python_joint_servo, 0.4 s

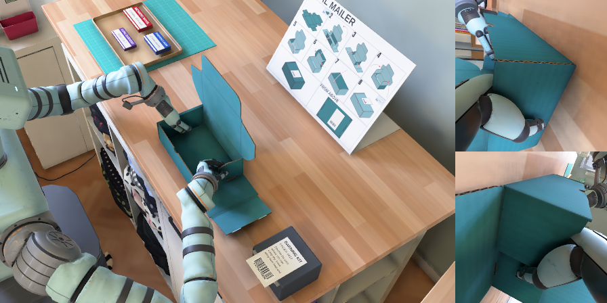R joints 50 58 -45 120 53 -44 -28, 549 -100 42, 86 5 -52, -7 100 -2, 0, tips 15 35 104, 17 45 105, 4 43 105. L joints 45 35 -21 112 82 -91 -21, 539 112 21, 54 4 -84, -5 100 2, 4, tips 12 -33 103, 18 -49 105, 3 -50 105. Torso joints 221. Base. Camera 144 -790 1108, 32 54 -78, 86 -51 0
right.servo_j([0.877, 1.017, -0.781, 2.095, 0.930, -0.760, -0.490])
right.gripper.move(0.000)
right.move_thumb(0.015, 0.035, 0.104)
right.move_index(0.017, 0.045, 0.105)
right.move_middle(0.004, 0.043, 0.105)
left.servo_j([0.788, 0.618, -0.370, 1.950, 1.437, -1.595, -0.363])
left.gripper.move(0.004)
left.move_thumb(0.012, -0.033, 0.103)
left.move_index(0.018, -0.049, 0.105)
left.move_middle(0.003, -0.050, 0.105)
torso.move(0.221)
base.move(0.000, 0.000, 0.000)

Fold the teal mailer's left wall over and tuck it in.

right.servo_j([0.872, 0.998, -0.785, 2.085, 0.899, -0.746, -0.509])
right.move_thumb(0.017, 0.059, 0.092)
right.move_index(0.016, 0.028, 0.097)
right.move_middle(0.004, 0.030, 0.097)
left.servo_j([0.766, 0.625, -0.351, 1.952, 1.438, -1.575, -0.398])
left.gripper.move(0.000)
left.move_thumb(0.015, -0.054, 0.093)
left.move_index(0.017, -0.035, 0.098)
left.move_middle(0.004, -0.041, 0.101)
base.move(0.000, 0.020, 0.000)
